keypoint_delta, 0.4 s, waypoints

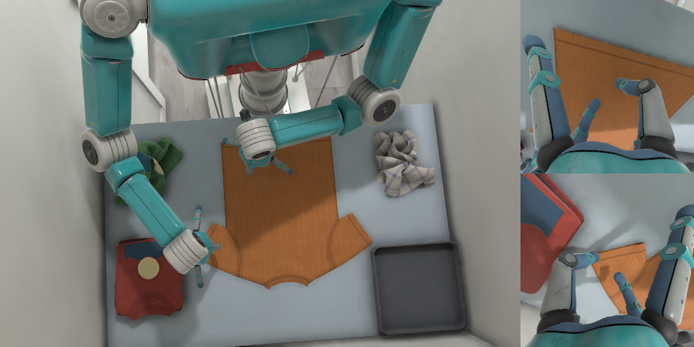R -152 1086 -44, 0 100 1, 100 0 4, 34, tips 0 -24 123, 96 0 109, 0 24 123, -94 0 110. L -6 1068 184, 1 100 0, 44 0 90, 34, tips 0 23 123, 93 0 112, 0 -24 123, -92 0 112. Base. Camera 1932, 0 99 13, 100 0 0

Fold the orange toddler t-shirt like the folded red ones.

R528501490504500498495500503t500500500i500500500m500500500r497500497 L494500499502499505498499497i503500496m500500500r496500496 B501503463
